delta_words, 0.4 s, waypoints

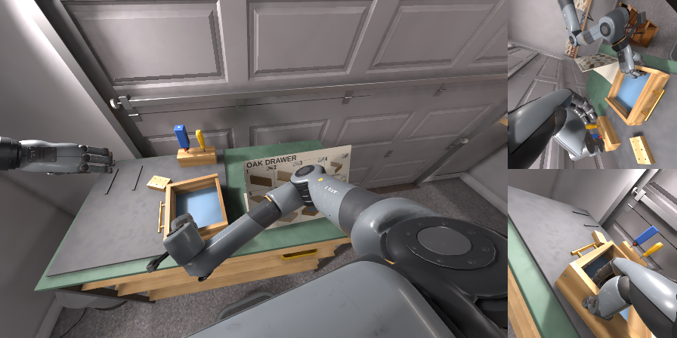R -236 610 219, 1 100 2, -54 -1 84, 8, tips 20 36 123, 25 63 125, 6 59 124, -13 55 119. L -436 353 311, -8 84 54, -99 1 -16, 36, tips 17 -20 123, 26 -73 125, 6 -73 124, -15 -73 121. Base. Camera 688, 0 75 66, 100 0 0

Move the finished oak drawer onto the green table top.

R right 30 away 2 ccw 17 close 8t502542474i497469485m500489494r500497499 L right 2 down 4 near 1 tipaway 0 open 1t500500500i500499500m500500500r500501500 B500500500
